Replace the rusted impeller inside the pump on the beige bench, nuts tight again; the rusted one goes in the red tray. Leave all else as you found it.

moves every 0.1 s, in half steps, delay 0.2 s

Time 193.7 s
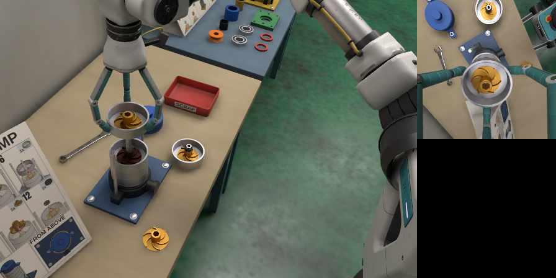C546 R475638400500600500516500401082t500453699i541525699m460524699e552568449

hold
hold
hold
R503488485
R502484467
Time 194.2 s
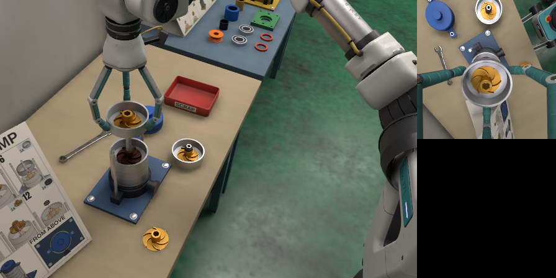C546 R474638400500600500516500401082t500453699i541525699m460524699e552568449

R503482434
R503488401e466488459
R505494373e456482443
R505498357e451482433
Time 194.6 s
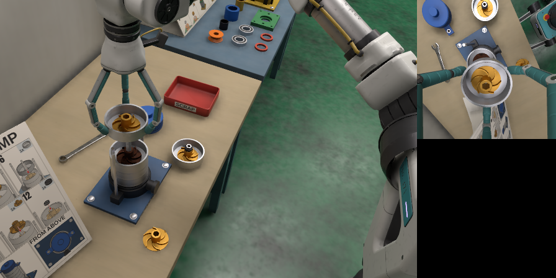C546 R475636391500600500516500401082t500453699i541525699m460524699e549566445

R506508353e448488428
R508524358i475482495m523485496e446498427
R505556375e448516436
R505586392e447532443
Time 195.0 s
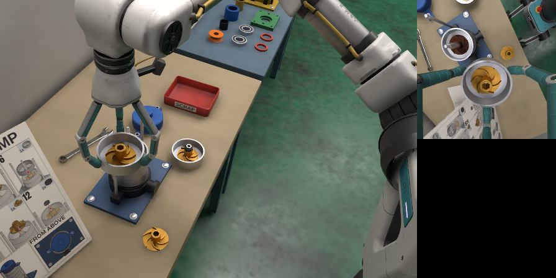C546 R475637371500600500516500401082t500453699i541525699m460524699e542564436

R505608406e449546450
R504616413e452554454
R505620417e454556451
R505622417e452564446
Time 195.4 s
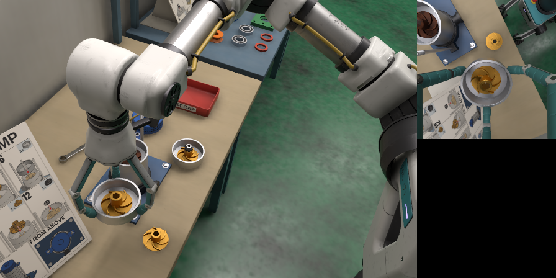C546 R476651353500600501516500401082t500453699i542524699m460524699e534567425

R506616421e456562443
R506604429e463558447
R504584448e472550459
R502566467e481540474
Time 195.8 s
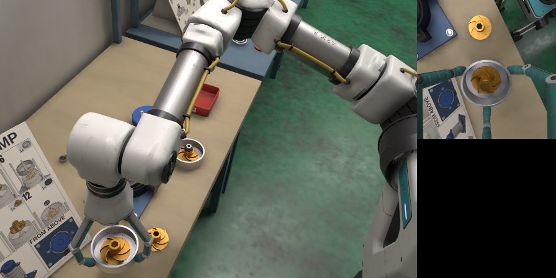C546 R476674339501600500516500401082t500453699i542524699m460524699e524579414

R502554481e489532486
R502548491
R503544495
R501538498
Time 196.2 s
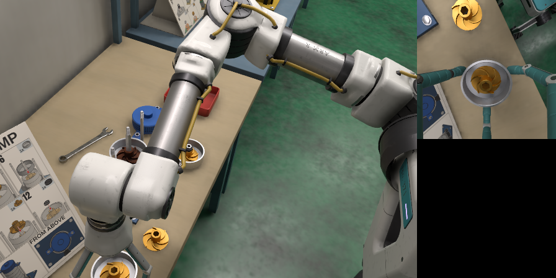C546 R476684335500600500516500401082t500453699i542524699m460524699e522584410

R501526498
R501512498
hold
hold
